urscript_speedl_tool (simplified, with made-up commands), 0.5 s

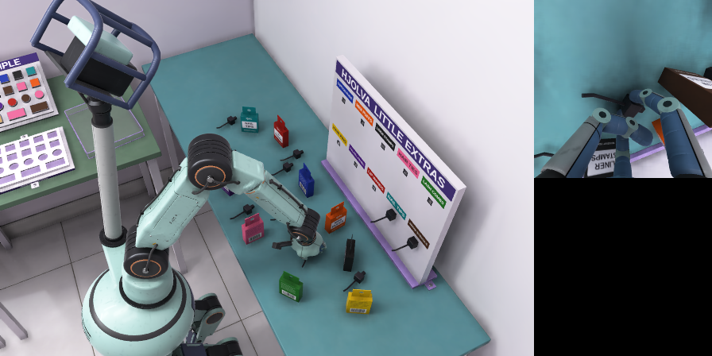R 97 1394 866, 9 97 24, 38 -26 89, 30, tips 0 28 102, 18 9 147, -18 9 148. Base. Camera 2231, -2 76 64, 100 2 0

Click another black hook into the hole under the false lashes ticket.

speedl(in_tool([-0.002, 0.002, -0.003, 0.00, 0.00, 0.00]), a=5)
rq_move(229)
set_thumb([0.000, 0.000, 0.000])
set_index([-0.009, 0.001, -0.004])
set_middle([0.006, -0.001, -0.003])
set_base([0.000, 0.000, 0.000])
